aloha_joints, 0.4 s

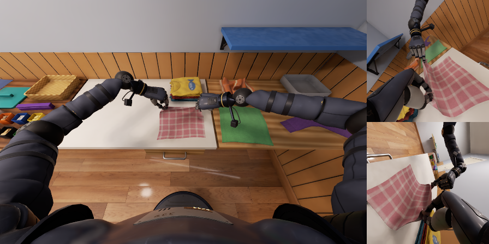R joints 83 49 -102 103 102 -19 -66, 565 -88 906, 55 20 -81, -11 98 17, 0, tips 14 41 123, 17 53 124, 6 45 63, -10 43 56, -22 42 51. L joints 62 40 -65 85 105 -60 -58, 568 99 906, 10 -20 -98, -3 98 -20, 0, tips 15 -40 123, 17 -53 125, 6 -45 63, -10 -43 56, -22 -42 51. Torso joints 674. Base. Head 0 53. Camera 124 0 1377, 60 0 -80, 0 -100 0
[1.090, 0.693, -1.126, 1.478, 1.828, -1.055, -1.020, 0.00, 0.015, -0.040, 0.123, 0.017, -0.053, 0.125, 0.006, -0.045, 0.063, -0.010, -0.043, 0.056, -0.022, -0.042, 0.051, 1.451, 0.864, -1.785, 1.803, 1.786, -0.324, -1.160, 0.00, 0.014, 0.041, 0.123, 0.017, 0.053, 0.124, 0.006, 0.045, 0.063, -0.010, 0.043, 0.056, -0.022, 0.042, 0.051, 0.674, 0.000, 0.000, 0.000, -0.002, 0.931]

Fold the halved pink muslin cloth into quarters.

[1.085, 0.705, -1.137, 1.516, 1.809, -1.043, -0.992, 0.00, 0.016, -0.050, 0.120, 0.019, -0.041, 0.120, 0.006, -0.044, 0.063, -0.010, -0.043, 0.056, -0.022, -0.042, 0.051, 1.396, 0.876, -1.711, 1.844, 1.555, -0.384, -0.968, 0.00, 0.016, 0.050, 0.119, 0.018, 0.044, 0.121, 0.006, 0.045, 0.062, -0.010, 0.043, 0.056, -0.021, 0.041, 0.051, 0.674, 0.000, 0.000, 0.000, -0.002, 0.931]
